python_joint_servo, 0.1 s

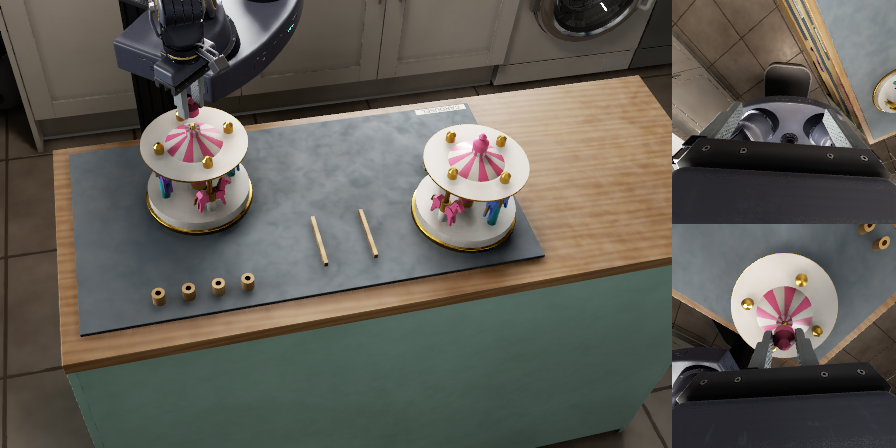R joints 59 -8 12 103 -12 70 -34, 248 -483 251, 0 1 -100, -17 -99 -1, 29. L joints -54 9 -7 84 -13 102 46, 304 55 423, 0 0 -100, 0 -100 0, 110. Torso joints 582. Base. Camera 919 -1418 1276, -24 60 -76, 90 42 6
right.servo_j([1.037, -0.136, 0.214, 1.801, -0.216, 1.224, -0.600])
right.gripper.move(0.029)
left.servo_j([-0.938, 0.158, -0.114, 1.460, -0.222, 1.781, 0.805])
left.gripper.move(0.110)
torso.move(0.582)
base.move(0.000, 0.000, 0.000)

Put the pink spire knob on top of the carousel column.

right.servo_j([1.037, -0.133, 0.213, 1.806, -0.217, 1.216, -0.599])
right.gripper.move(0.000)
